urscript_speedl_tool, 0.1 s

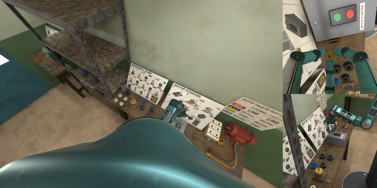R 277 764 258, -1 100 -1, -97 -1 -25, 20, tips 0 -19 151, 16 9 151, -15 9 151. Base. Camera 926, 0 85 52, 100 0 0

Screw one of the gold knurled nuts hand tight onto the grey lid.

speedl(in_tool([0.131, -0.182, 0.052, 0.00, -0.01, -0.50]), a=5)
rq_move(246)
set_thumb([0.000, 0.000, 0.000])
set_index([0.000, 0.000, 0.000])
set_middle([0.000, 0.000, 0.000])
set_base([0.000, 0.000, 0.00])
